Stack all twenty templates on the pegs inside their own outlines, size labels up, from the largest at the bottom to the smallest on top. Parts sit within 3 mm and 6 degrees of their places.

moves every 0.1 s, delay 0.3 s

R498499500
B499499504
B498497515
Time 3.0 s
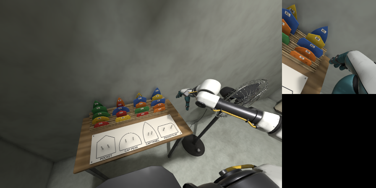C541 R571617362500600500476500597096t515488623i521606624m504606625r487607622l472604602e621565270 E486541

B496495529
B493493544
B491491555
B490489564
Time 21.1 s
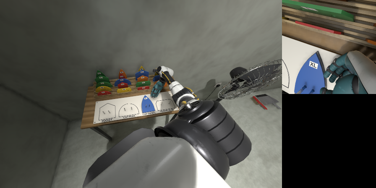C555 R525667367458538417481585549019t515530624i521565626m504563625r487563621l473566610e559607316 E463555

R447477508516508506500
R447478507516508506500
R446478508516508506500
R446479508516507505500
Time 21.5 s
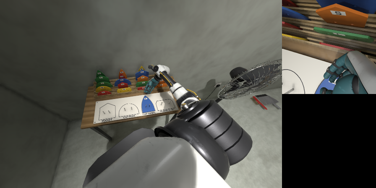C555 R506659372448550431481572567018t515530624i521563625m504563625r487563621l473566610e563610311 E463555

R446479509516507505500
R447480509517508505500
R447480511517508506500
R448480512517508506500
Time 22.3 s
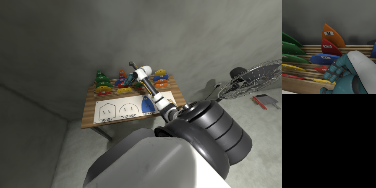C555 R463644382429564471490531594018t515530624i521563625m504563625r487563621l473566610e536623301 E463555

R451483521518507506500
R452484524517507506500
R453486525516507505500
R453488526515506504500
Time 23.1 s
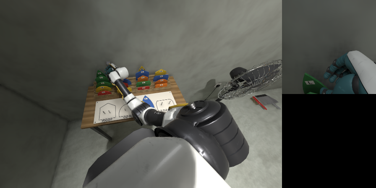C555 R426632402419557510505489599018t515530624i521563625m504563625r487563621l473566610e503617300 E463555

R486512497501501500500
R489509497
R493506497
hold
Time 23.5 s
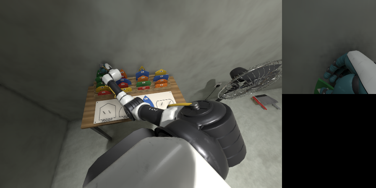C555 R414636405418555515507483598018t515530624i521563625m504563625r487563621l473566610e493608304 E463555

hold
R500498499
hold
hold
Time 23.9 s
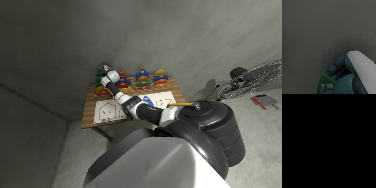C555 R412638404418555516508483598018t515530624i521563625m504563625r487563621l473566610e491607305 E463555

Rt500505500i500495500m500496500r500496501l500494500
hold
Ri500495500m500495500r500496500l500494500
Rt500504500i500494500m500495500r500494500l500494500
Rt500504500i500495500m500495500r500494500l500494500
Rt500504500i500494500m500495500r500495500l500494500
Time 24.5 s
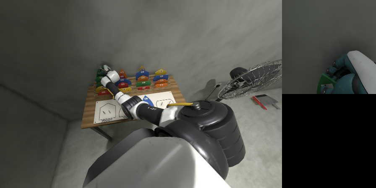C555 R412638404418555516508483598009t515535624i521558626m504559625r487560622l473560610e491607305 E463555

Rt499500500i500495500m500495500r500495500l500499499
Rt501509497i500495498m500499499r500498499l500498499
Rt503526489i499488494m500496497r501496498l501498499
Rt506540478i499481490m501492495r501494497
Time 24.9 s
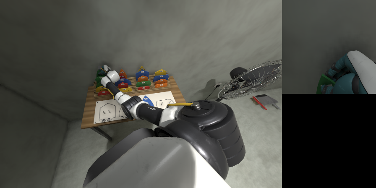C555 R412638404418555516508483598003t515536625i521554626m504554625r487555622l472555610e491607305 E463555

R500497498501499500500t506542475i498478488m501490494
R500489498506496499500t506540476i499477488m501489494l501497499
R501477498511493498500
R504462498512495499500t505539477r501493497
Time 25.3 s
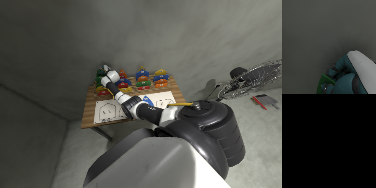C555 R412638404418555516507483598000t515539624i520553625m505554625r487554622l472554609e491607305 E463555

R509453496509499501500i498475487
R515448494506502502500
R521446492506503502500
R529448490503503502500
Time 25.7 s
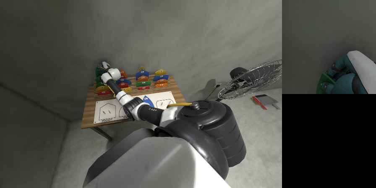C555 R414626404418554518501469595000t517540623i521554626m505553624r487551621l473551608e494610303 E463555

R535453489499502501500
R543463487493501500500
R548474485487500499500
R550486483483499498500
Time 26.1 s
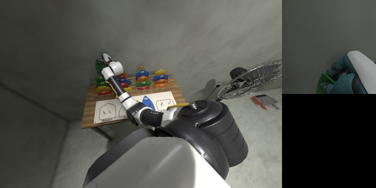C555 R423608402417551524505465594000t517540623i521554626m505553624r487551621l473551608e497614299 E463555

R549495482480498498500t503538478i498474486r501497499
R547505483479497498500
R546510483479497497500
R545516483479497497500
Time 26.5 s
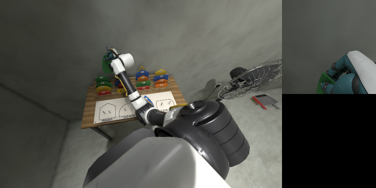C555 R442599396418555514505482598000t517540623i521554626m505553624r487551621l473551608e508619301 E463555

R545519482479497497500
R545524482479497497500
R546527482478497497500
R546531482478498497500
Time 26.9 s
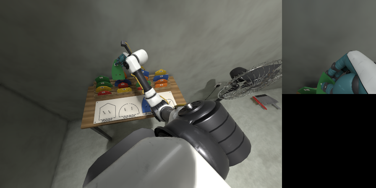C555 R463606387420559493501514599000t517540623i521554626m505553624r488551621l473551608e535619307 E463555

R545532482479498498500
R544535481479498498500
R543537482479498497500
R540538484479498497500t502537478i498473485m500490495
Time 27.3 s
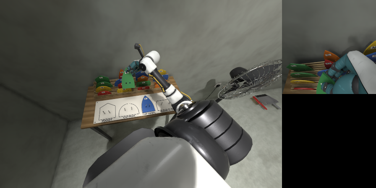C555 R480618379423557473499541591000t517540623i521554626m505553624r488551621l473551608e565611309 E463555

R538539485479498497500
R535539486479498497500
R532539487479498497500
R528539489480498497500
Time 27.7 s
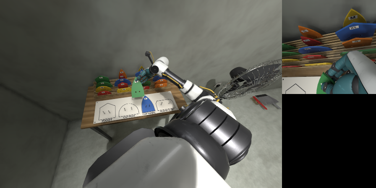C555 R495631373425551458499563578000t517540623i521554626m505553624r488551621l473551608e580600309 E463555

R524537490482498498500
R518534492485498498500
R513529494489499498500
R506522496494499498500
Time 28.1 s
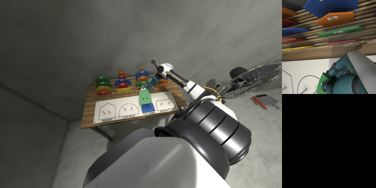C555 R509649367428537442499584554000t517540623i520554626m505553624r488551621l473551608e581600308 E463555

R503517497497500499500
R500509498
hold
hold
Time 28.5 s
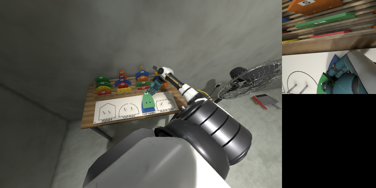C555 R513659365429531437500589545000t517540623i520554626m505553624r488551621l473551608e575606308 E463555

Rt501537478i498473485m500491495
hold
R499500500
R499503500499500501500
R499506500498500502500
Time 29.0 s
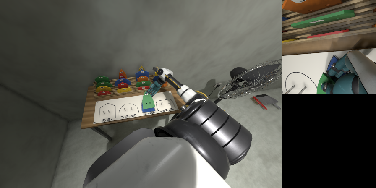C555 R513660365429531437500590545000t516540623i521554626m504553624r488551621l473551608e574606308 E463555

R499506500
R499506499
R499506498
R499506498501500500500
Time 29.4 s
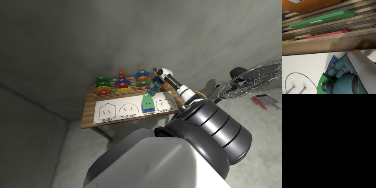C555 R513662365429529437499590543000t516540623i521554626m504553624r488551621l473551608e572607308 E463555

R500505499503500500500
R500505499505500501500
R500505498505500501500
R500505498505500501500
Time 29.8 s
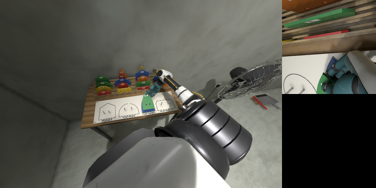C555 R512665365429530437498590544000t516540623i521554626m504553624r488551621l473551608e570609307 E463555

R499504498505500501500
R499503498504500500500
R499501499503500500500t500537479i497472485
hold
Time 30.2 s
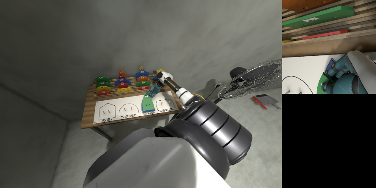C555 R513668365428532438497587549000t516540623i521554626m504553624r488551621l473551608e572609306 E463555

hold
hold
Rt499520492i499485494m501495498r500498499
Rt500501500i501500500m500499500r500500501
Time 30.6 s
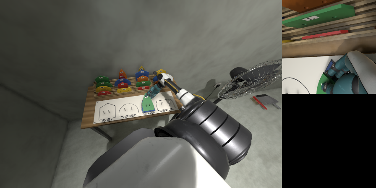C555 R513669365428535440497585553000t516540623i521554626m504553624r488551621l473551608e573609305 E463555

Rt500498500i500502500m500502500r500502500l500502500
Rt500497500i500504500m499504500r500505500l500505500
Rt499492499i500511500m500510500r500508499l499511500
Rt499491500i499509499m500509500r500509500l499510501
Rt499494500i499506499r500508500l499509501
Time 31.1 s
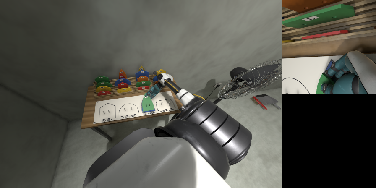C555 R513669365428535440497585553002t517537624i522556626m504554625r488552622l473552608e573609305 E463555

Ri499500499
R508498504t499501501i500498500m500500501l500503500
R522497512
R529492518502500501500
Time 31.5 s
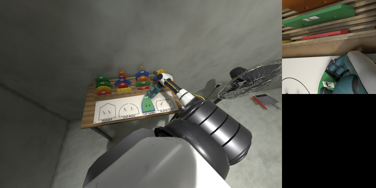C555 R513669365428535440497585553020t516530624i521565625m504563625r488562621l472564609e573609305 E463555

R523485518506501502500
R513478516512502503500
R505472515516503504500
R499467515518504505500
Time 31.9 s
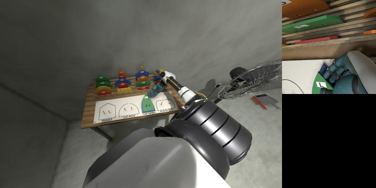C555 R521667370428535440496584554018t515531625i521564626m504563626r487563621l472566609e575605308 E463555

R495464516519504505500
R491463517519504505500
R489463521519504505500
R488462525519504506500
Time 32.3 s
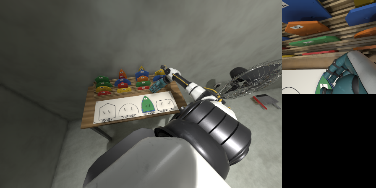C555 R523658376424542450494572569017t515531625i521563626m504563626r487563621l472566609e584597307 E463555

R487462529519504506500
R487465533519504506500
R487470538519504506500
R489477541519504505500
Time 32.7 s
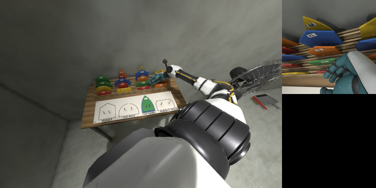C555 R518642387418548468494548588017t515531625i521563626m504563626r487563621l472566609e592585309 E463555

R491484542519504505500
R493493540519504505500
R493499536519505505500
R493505528517505504500
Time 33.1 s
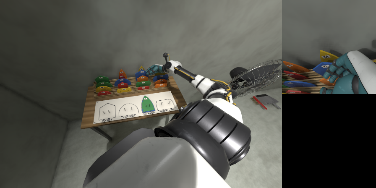C555 R514632401414547483495526596017t515531625i521563626m504563626r487563621l472566609e588590311 E463555

R491508521515505503500
R489511512511504502500
R486512505
R486511500502501501500
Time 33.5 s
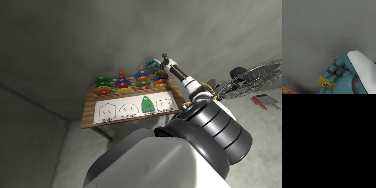C555 R511632418410543501501498600017t515531625i521563626m504563626r487563621l472566609e573600315 E463555

R488507497
R492504497
R496501497
hold
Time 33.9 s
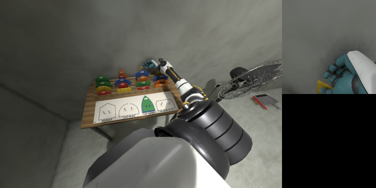C555 R507636421409541507503491600017t515531625i521563626m504563626r487563621l472566609e568604315 E463555

hold
hold
hold
hold
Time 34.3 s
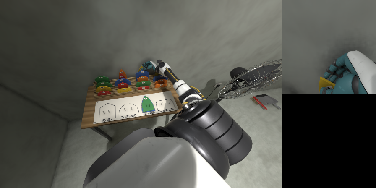C555 R505638420409541507504491599017t515531625i521563626m504563626r487563621l472566609e566605315 E463555

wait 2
Rt500506500i500495500m500494500r500496500l500495500
hold
Rt500507500i500494500m500494500r500496500l500495500
Rt500506500i500494500m500494500r500496500l501495500
Rt500506500i500494500m500494500r500496500l501495500
Rt500503499i500494499m501499499r500496500l500495500
R499492498504499499500t501511496i500495498m501497498r500492500l500493500
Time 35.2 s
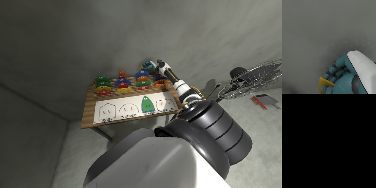C555 R505638420409541507504491600005t515537625i521558626m504557626r487559621l472561609e566605315 E463555

R499483498511495499500t503528487i499488494m501493495r500492499
R497470497515494498500t506542476i498481490m501488494r501495498
R494457494515495498500t506544473i498477488m501488493r502493497
R489448489514496496500t506542474m500488494
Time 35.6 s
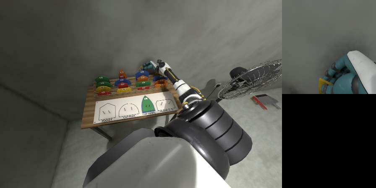C555 R505637420409542508502487599001t515538625i521554626m504555625r487555622l472554609e567604315 E463555

R485443486513496496500t505541475i497476487r501496498
R483442485509494496500i498475487r500496498
R484444486502493497500m502490495
R488450487494494497500
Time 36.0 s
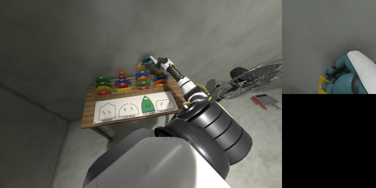C555 R502620418411544510494467594000t516541624i521556626m504553625r488551621l472551609e575599314 E463555

R491458488487494498500
R494467488482495499500
R496478487480496499500
R498488485479498499500
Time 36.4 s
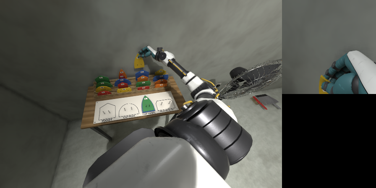C555 R497600412412548502485468594000t516542624i521556626m504553625r488551621l472551609e580591317 E463555

R500496483479499498500
R502505480479500498500t503540475i498474487
R504513477479500497500
R505521474479501497500
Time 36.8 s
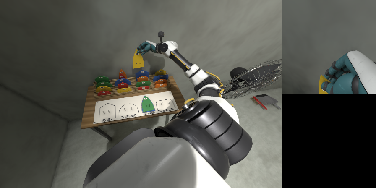C555 R496593407413547485480496598000t517542624i521556626m504553625r488551621l472551609e582585319 E463555

R507526473480502496500
R508532472480502496500
R509536471480502496500
R510539471480502495500
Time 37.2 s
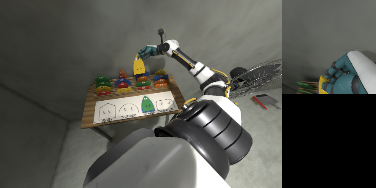C555 R498599397414544472482525595000t516542624i521556626m504553625r488551621l472551609e588580317 E463555

R510541472480502495500
R511544474480502494500
R512546475480502494500
R513546476480502495500
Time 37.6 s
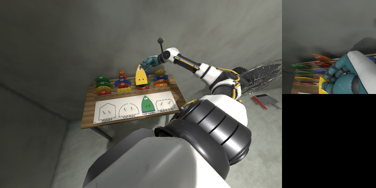C555 R502614386416540464487551585000t516542624i521556626m504553625r488551621l472551609e592576314 E463555

R513547476479502495500
R513547477480502495500
R512547479481501495500t502540476i498473486m501490495
R510542483484500496500
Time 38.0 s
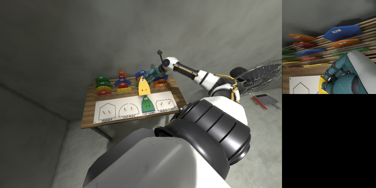C555 R507633376417534456494574567000t516542624i521556626m504553625r488551621l472551609e591586310 E463555

R507536487488500496500
R505528491492500497500
R502521495496500498500
R501513498498500499500
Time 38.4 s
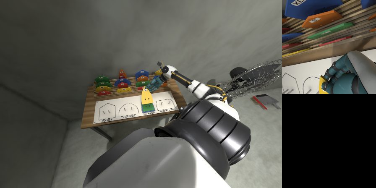C555 R512652368418526449499588547000t516542624i520556626m504554625r488551621l472551609e584599307 E463555

R500505499
hold
hold
hold
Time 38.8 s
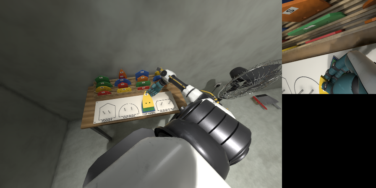C555 R514660366418525448501591541000t516542624i520556626m504554625r488551621l472551609e580603306 E463555

hold
Rt501539476r501496498
R499499500
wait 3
R500500499502499504500
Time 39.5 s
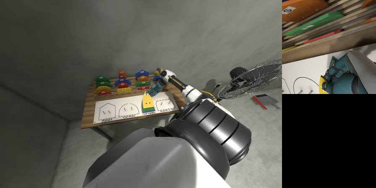C555 R514660367419525448502591542000t516542624i520556626m504554625r488551621l472551609e580603306 E463555

R501503499503499506500
R501505499502499505500
R500506499
R499506499
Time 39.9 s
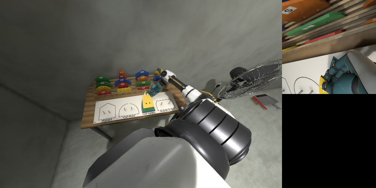C555 R514661367418524448498590543000t516542624i520556626m504554625r488551621l472551609e580603306 E463555

R499506499
R499506498503500500500
R499505498506500501500
R500506497507500501500
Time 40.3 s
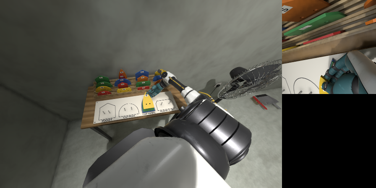C555 R514664366418521447495590544000t516542624i520556626m504554625r488551621l472551609e578605305 E463555

R500504498507501501500
R500503498
R499500499502500500500
hold
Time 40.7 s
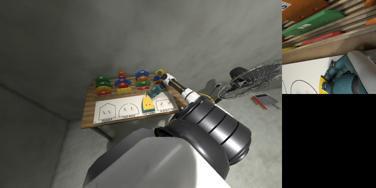C555 R514666366418524449494586550000t516542624i520556626m504554625r488551621l472551609e578606304 E463555

hold
Rt500539477m501491496
Rt499521491i500485494m500495498r500498499
Rt501500500i500499500m500499500r500499500
Rt500498500i500502500m500502500r500502500l500502500
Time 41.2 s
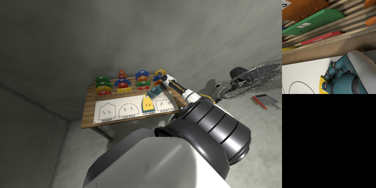C555 R514667366417526450494585553000t516542624i520556626m504554625r488551621l472551609e579606303 E463555

Rt500497500i499504500m500504500r500505500l500505500
Rt499490499i499509499m500510500r500508500l500512500
Rt499489499i500509499m500510500r500510501
Rt499493500i501506500m500505500r500508501l500507500
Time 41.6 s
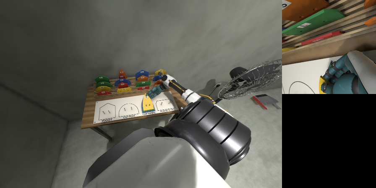C555 R514667366417525450494585553003t516538625i520559626m504556625r488553621l473553609e579606303 E463555

Ri501501500l500505500
R507497505501500500500
R520496516503500500500t500501500
R527491523507500499500
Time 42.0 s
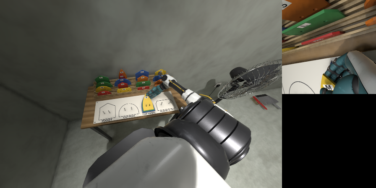C555 R514667366417525450494585553021t515529624i521567625m504564625r488562622l472563609e579606303 E463555

R523486522514500498500i500498500
R515481519519499497500i500497500
R508477517520499497500
R502471521521499497500
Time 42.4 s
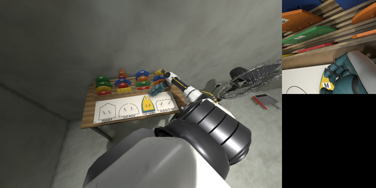C555 R523665374418531453495579561019t515530624i521565625m504563625r488563622l472566609e582601306 E463555

R498467526521499497500
R495465532521498497500
R492464537520498497500
R491465541521498497500
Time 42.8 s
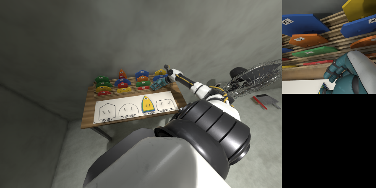C555 R525655383420547463496558581018t515530624i521563625m504563625r488563622l472566609e589592307 E463555

R492468543521498497500
R493475541520498497500
R493482538520497497500
R492490530521497497500
